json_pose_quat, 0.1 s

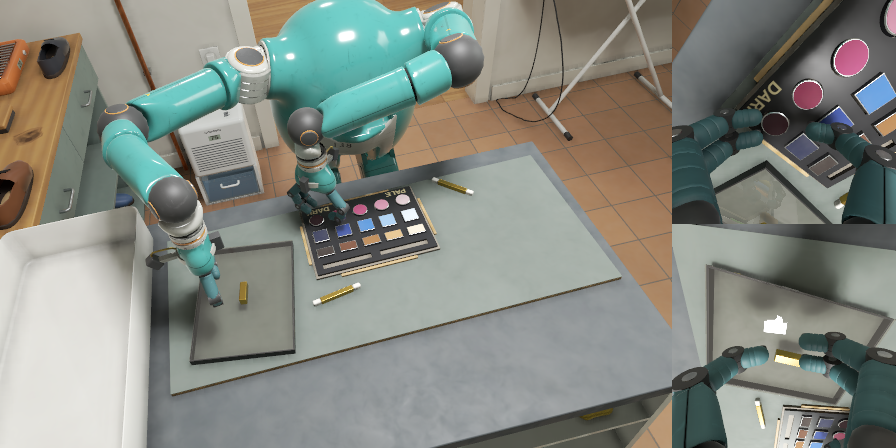R 554 -383 86, 0 0 -100, -99 -16 0, 27, tips 0 -23 129, 12 21 130, -12 22 130. L 389 -148 40, 0 0 -100, 73 68 0, 40, tips 0 29 130, 12 -28 130, -12 -28 130. Base. Camera 1187 -213 877, -67 8 -74, 22 97 -10
{"right": {"position": [0.554, -0.383, 0.086], "rotation": [0.001, -0.761, 0.649, -0.001], "gripper": 0.027, "thumb": [0.000, -0.023, 0.129], "index": [0.012, 0.021, 0.130], "middle": [-0.012, 0.022, 0.130]}, "left": {"position": [0.389, -0.148, 0.040], "rotation": [0.001, 0.397, 0.918, 0.000], "gripper": 0.040, "thumb": [0.000, 0.029, 0.130], "index": [0.012, -0.028, 0.130], "middle": [-0.012, -0.028, 0.130]}, "base": [0.000, 0.000, 0.000]}

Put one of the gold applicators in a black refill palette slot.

{"right": {"rotation": [0.001, -0.761, 0.649, -0.002], "thumb": [0.000, -0.022, 0.129]}, "left": {"position": [0.388, -0.098, 0.047], "rotation": [0.001, 0.503, 0.864, 0.000], "gripper": 0.039, "thumb": [0.000, 0.028, 0.129], "index": [0.012, -0.027, 0.130], "middle": [-0.012, -0.027, 0.130]}}
